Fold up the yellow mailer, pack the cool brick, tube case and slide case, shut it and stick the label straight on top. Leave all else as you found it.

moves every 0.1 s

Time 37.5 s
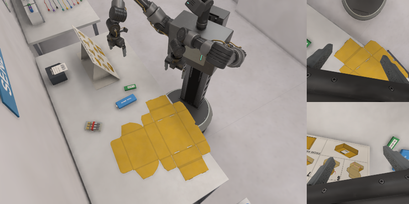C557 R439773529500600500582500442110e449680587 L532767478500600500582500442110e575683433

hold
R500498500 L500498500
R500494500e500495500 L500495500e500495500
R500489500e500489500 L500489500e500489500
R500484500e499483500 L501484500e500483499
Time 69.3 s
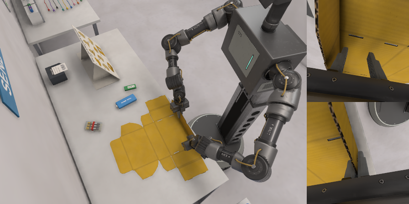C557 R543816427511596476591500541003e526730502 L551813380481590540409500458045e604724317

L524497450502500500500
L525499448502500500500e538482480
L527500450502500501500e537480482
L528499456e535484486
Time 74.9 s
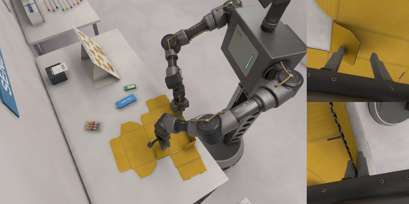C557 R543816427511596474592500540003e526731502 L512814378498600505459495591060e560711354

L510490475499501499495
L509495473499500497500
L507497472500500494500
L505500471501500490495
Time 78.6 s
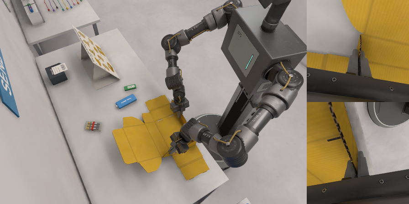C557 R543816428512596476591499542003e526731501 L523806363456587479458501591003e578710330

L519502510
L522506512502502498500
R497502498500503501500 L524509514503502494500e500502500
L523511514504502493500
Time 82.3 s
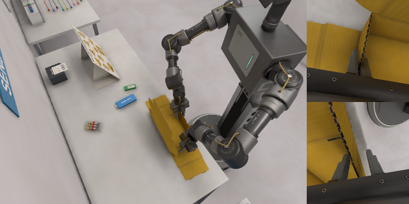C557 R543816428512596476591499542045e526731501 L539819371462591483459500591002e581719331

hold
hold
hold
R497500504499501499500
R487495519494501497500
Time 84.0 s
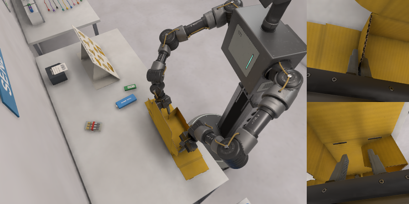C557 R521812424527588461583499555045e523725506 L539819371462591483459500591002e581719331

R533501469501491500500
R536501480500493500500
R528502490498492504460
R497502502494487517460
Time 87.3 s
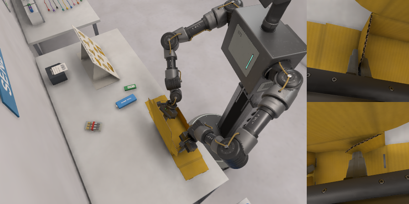C557 R513812410463578450445526580000e523723498 L539819371462591483459500591002e581719331

hold
hold
R500501500
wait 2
R501498501500500499500
R509484509501499494500
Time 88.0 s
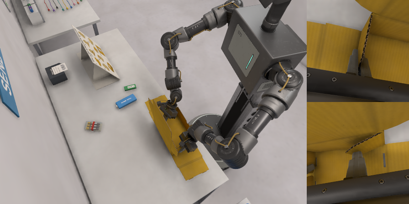C557 R514812411464579450445526580000e523723499 L539819371462591483459500591002e581719331

R516470519503498489500
R518466530502498488500
R516472538499497490500
R512482544496497494500e491486553
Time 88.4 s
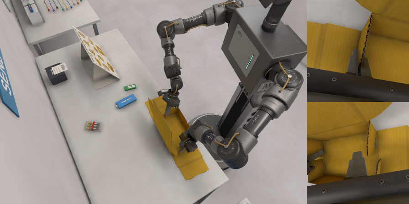C557 R520799424478583449447534578000e518714511 L539819371462591483459500591002e581719331

R509489548494497497500
R510494550493498498500
R512499548491500498500
R518508543489505496500
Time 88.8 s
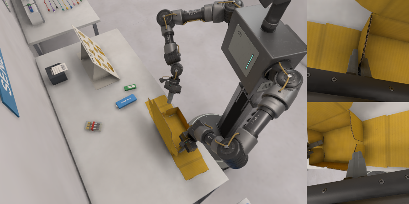C557 R524797441480579441446542573000e518714538 L539819371462591483459500591002e581719331

R525518537487511493500 L500506500500500501500
R527526531486514492500e536544551 L500506500502500502500
R524530526486514493500e539545541 L500506500505500504500
R515532516487512496500e536542527 L500505499508500505500
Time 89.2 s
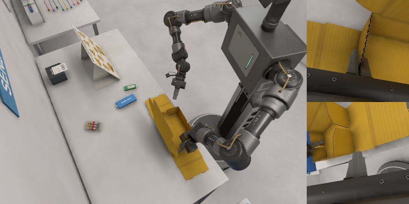C557 R535807456476568430466562571000e531730559 L539819371460591487459495591002e583719329

R506530507489508500500 L500505499510500506500
R500520502 L500505499511500506500
R498509500 L500505499511500506500
R490502495499501500500 L500505499509499505500
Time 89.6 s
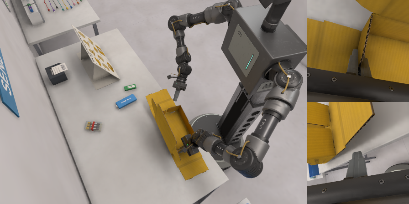C557 R535814457472562427469567568000e539740562 L539819370454589501460479589002e592719321

R483502492 L500505499507499504500
R478501490 L500505499505499503500
R478500490 L500505500501499502500
R486499493 L500505501496499499500
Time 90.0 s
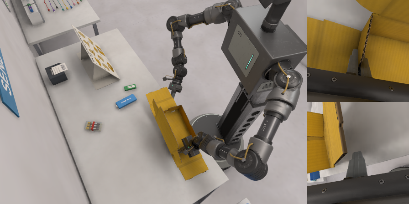C557 R527814453472561426470567568000e536739558 L539819370452588504460474588002e597719319

L500506501491500497500
R499499500 L500506502486500495500
L499506502484500494500
R499498499 L499506502484500494500
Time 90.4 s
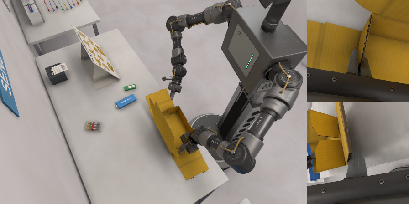C557 R527814453472562426470567568000e536738558 L539819371460591488458493591002e587719326

R499497498500500500540 L499506500486501495500
R501492496500500500540 L499506499491501497500
R503486493500500500540 L499506499495501499500
R503484490500500500536
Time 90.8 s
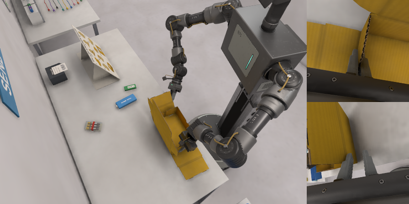C557 R527811451472562426470567568023e535737558 L539819371463591482459501591002e580720332

R499484487500499499500e490490491
R491482483502495495500
R484480479504491491500
R479479475504489489500
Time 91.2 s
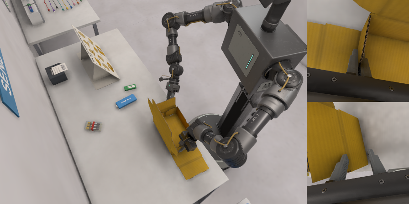C557 R524802444483566427469567567045e528729552 L539819371463591482458501591002e580720332

R480481472504487489500
R484487471504480494500
R490494472504474499500
R496501476504482502500
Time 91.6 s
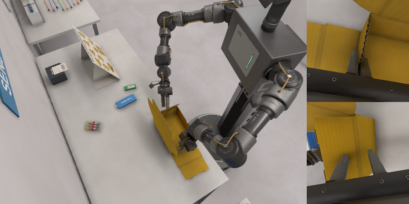C557 R518798433508570429455566560044e519718538 L539819371463591482458501591002e580720332

R500507478505493502500
R503512482509501504500e495495466
R502514485513505506500e495492462
R501514488518506508500e496488456
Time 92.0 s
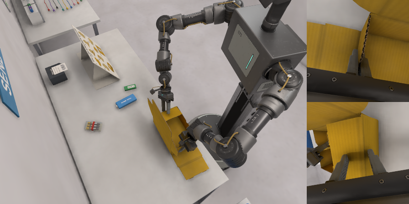C557 R520802426502580439452554569045e517715524 L539819371463591482458501591002e580720332

R500513491522507509500
R499513494524508510500
R499516495524508511500
R498520496521507512500
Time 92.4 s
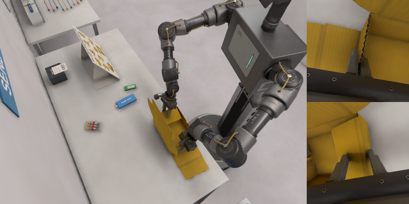C557 R519806425484594469454521586045e518709501 L539819371463591482458501591002e580720332

R496522499517506512500
R490525504510505515500 L500506498498501501500
R486524509504504516460 L500506498500501501500
R488514509502503512460 L500506498500501501500
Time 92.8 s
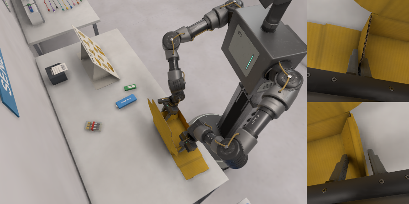C557 R516814427464591482458502591045e524713487 L539819371462591483458500591002e581720331

R494505504501502505460
R497500501500500501460
R497499502 L500506497499500501500
R498499502
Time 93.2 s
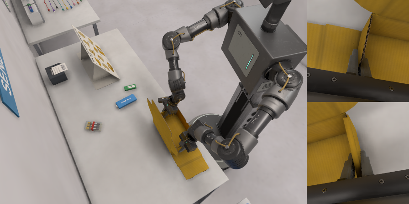C557 R515814428462591481458501591009e524714488 L539819371463591483459500591002e581720331

R499499499502501500500 Le499502502
R499498497
R499497498
hold
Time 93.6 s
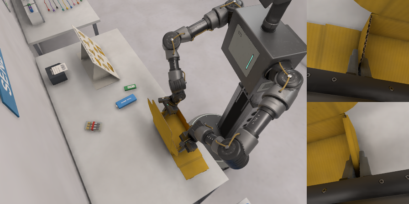C557 R515813428461591482458499591009e524713487 L539819371462591484459499591002e581719330

hold
hold
R499505498500502499507
R499509498
R500513498
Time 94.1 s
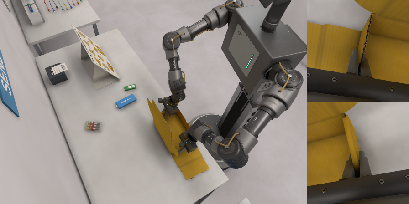C557 R515814427462591482457500590009e524714487 L539819371462591483459500591002e581719331

R500515498500501500507
R500519498500501500507
R500518499
R500515499
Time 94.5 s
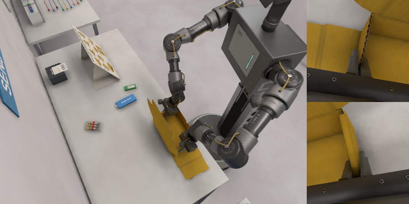C557 R515817427462591482458500591010e525716487 L539819371462591483459500591002e581719331

hold
hold
R499505498500501502490 L499504499499500501528
R499500498 L499503499
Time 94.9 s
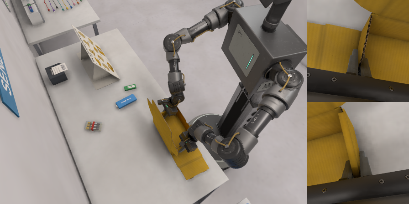C557 R515818428463591483458500591010e525716487 L539819371462591483459500591002e581719331

Re501498496 L499501499
R499499498 L500496500500501502500
L504477500506504504500
R501500500 L509458500513506505470
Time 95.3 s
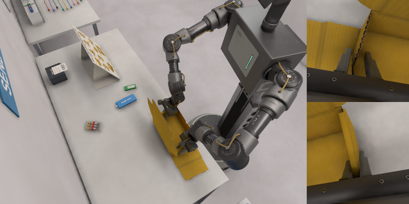C557 R514817427462591483458500591009e525716486 L539815371460591486461497592030e583717328

R502501501 L516450497517508507500
R504501501 L524456495518510509500
R505501501 L535472491517510511500
R504501501 L545488488517507512500
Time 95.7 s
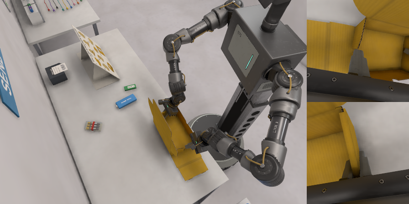C557 R515817427462591483459500591009e525716486 L547799369452587509472474592000e611709309

R504501502 L550502490517500512500e585503481
R503501503499500500500 L549511495517494511500
R501501503497500499500 L546521501518488509500
R499501502494500498500 L541528503518485508500
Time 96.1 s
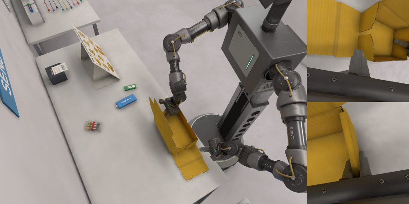C557 R517817428462591482459501591009e525716488 L567801367439574527475450583000e639712305

R499500501491500497500 L526532502514487508500
R499500502489500496500 L512532500508491508500
R499500502489500496500 L503521501504495506500
R498500502489500496500 L499509500
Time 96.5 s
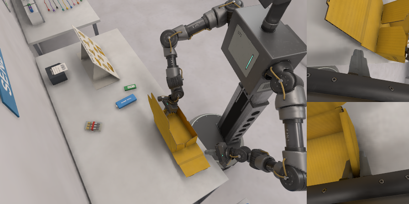C557 R517817429467590472460513591009e521716497 L576813367427563528469434569000e642724309

R499500501490499496500 L491501497
R499500501491499497500 L483500493
L478501491
L479501490
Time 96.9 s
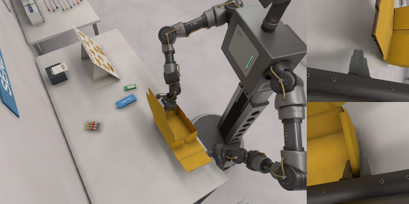C557 R516817429472587460460527588009e520718505 L570814365426561528470433568000e640724309

R500501499504500502500 L487500494
R500501498509500505500 L495499498
R501501497513500507500 L500499500
R501501497515500508500 L500498500
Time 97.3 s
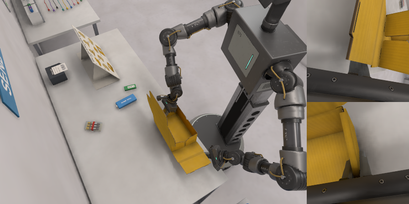C557 R516817429468590470460516590009e521717498 L567814363426562527469433568000e638724309

R501501497515500508500
R500501498514499508500e514498461 L499497501500500500540
R500500500 L498492504500500500540e497495498
R500500500504499504500 L497486506500500500540
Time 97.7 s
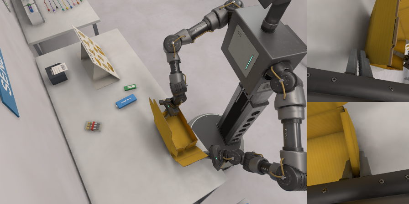C557 R517817427462591484459498591009e526716485 L567813364426562528470433568013e638723308

L494483509500500500532
L491483510500501499500
L482481506502505496500
L474480502504509492500
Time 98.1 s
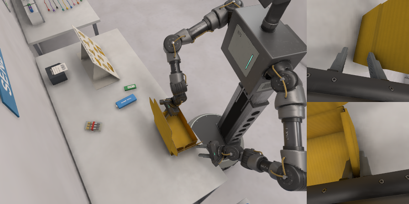C557 R517817428461591485459498591009e526716485 L563806367428563530470433568045e637719307

L468479501506511489500
L468481504506513489500
L469486508502520493500
L473493512498526497500
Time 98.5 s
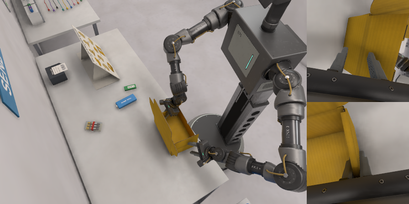C557 R517817428461591485459498591009e526716485 L550798368444569547475433570045e627710305

L479501514496519498500e463495507
R500501500502499502500 L484507515495507498500
L488511514491498496500
L491513512487495494500
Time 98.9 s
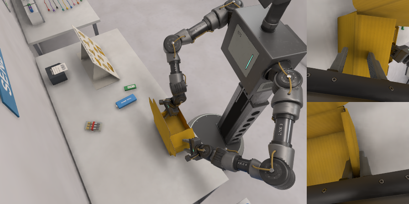C557 R517818428462591485460498592009e526716485 L543800374455575549484439578045e614710308

L494513509482494492500
L495513506479493490500
L496513503476493489500
L497514501475493490500e439495535
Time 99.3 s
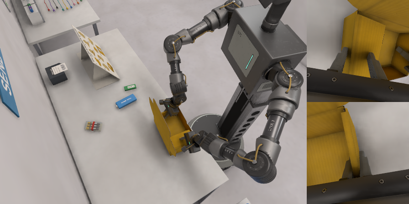C557 R517818428462591485460498592009e526716485 L541805376462590522471465589045e597709315

L498517499477493492500e442499540
L498520496479493496500
R500500500500498502500 L497523489481494502500
R500500500498498501500 L498521483484496507460
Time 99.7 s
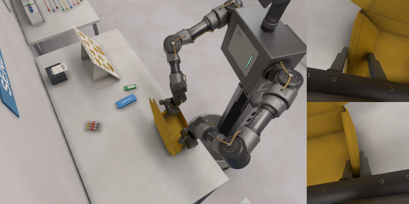C557 R517818428462591485460498592009e526716485 L540812375466594492461494592045e579711329

R500500500497499501500 L499514485490497506460
L500505493495499503460
L500500497498500501462
R498500503 L501499496
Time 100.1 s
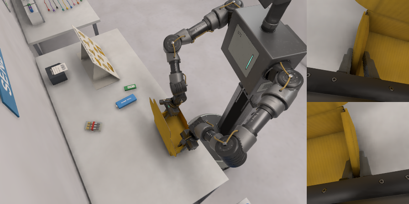C557 R517818428462591484460500592009e525716486 L540814372460591484460498592021e578714331

L501499496498499499500
L500499499
L499498500
L499498500
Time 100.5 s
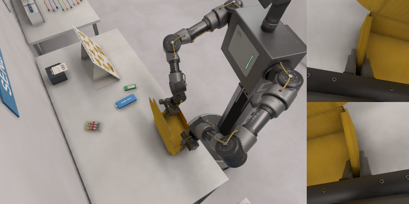C557 R517818428462591483460500592009e525716486 L540813371461590483460500592009e578713331

hold
hold
L500500499
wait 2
L500504499501499499507
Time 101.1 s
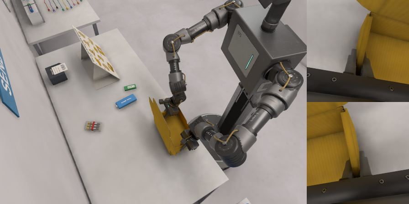C557 R517817428462591483460501592009e525716487 L540813371461590482460500592009e577713331

L500509499
L500513499
L501516498
L501518498500499500507
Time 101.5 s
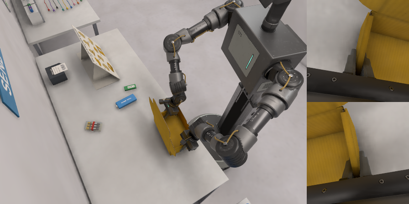C557 R517818428462591484461500592009e525716486 L540815371461590483460500592010e578715331

L501518498
R500500498499498502500 L501515498499499499507
hold
hold
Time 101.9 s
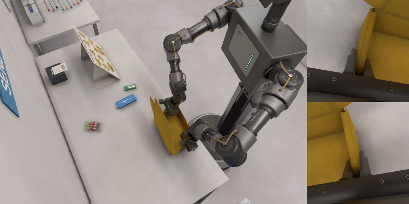C557 R517818428462591484461500592009e525716486 L540818372463591484460500592010e578716332

hold
R499495499499499502500 L499500498499500502490
R499491499499501502500 L499491499499501502500e498493499
R499491500 L499490499
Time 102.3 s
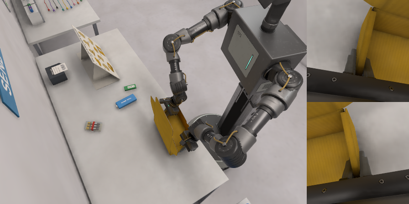C557 R516816428460590484461499592009e525716486 L540817371462591484461500592009e578715331

R500495501
hold
hold
hold
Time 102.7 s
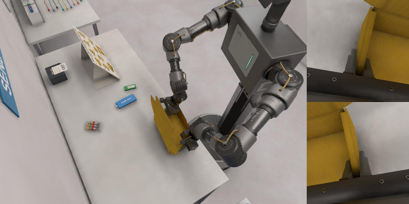C557 R517815428460590483461500592009e525715486 L540815372461591484461500592009e578714331

hold
hold
hold
hold
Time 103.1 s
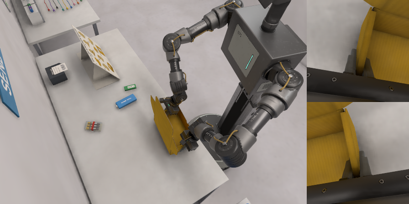C557 R516815428460590483461500592009e525715486 L540815371461591484461500592009e578714331

hold
hold
R501500501
hold
hold
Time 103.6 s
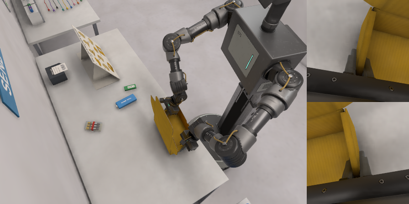C557 R517815428460590483461500592009e525715486 L540815371461591484461500592009e578714331

hold
B501500500
B509500500
B523500500
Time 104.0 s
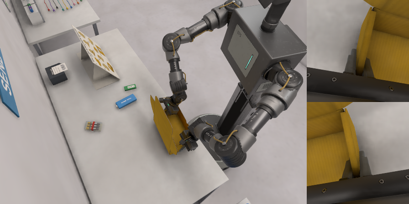C557 R516815428460590483461500592009e523715486 L539815371461591484461500592009e576714331

B538500500
B547500500
R495503499 B549500499
B544500499
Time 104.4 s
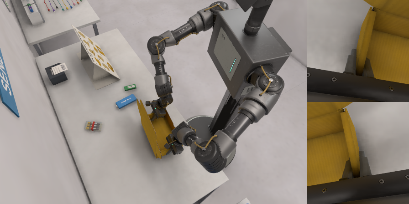C557 R493816422461591484461500592009e505715481 L516816366462591484461500592009e558714326

B535500500
B520500500
hold
hold
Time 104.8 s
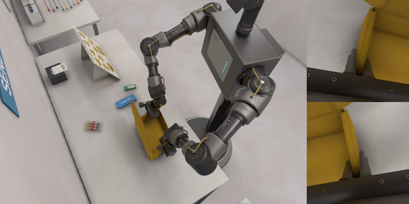C557 R487815421461591484461500592009e495715479 L510816364462591484461500592009e548714324

hold
hold
hold
R499506500 L499505499500500500500
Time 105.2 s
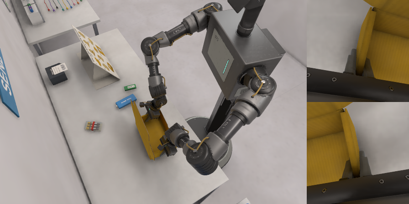C557 R487815421460590484461500592009e496715479 L510815364461591484461500592009e549714324

R501508501500500499526 L501507500500500500526
R502506501 L503505500
hold
hold
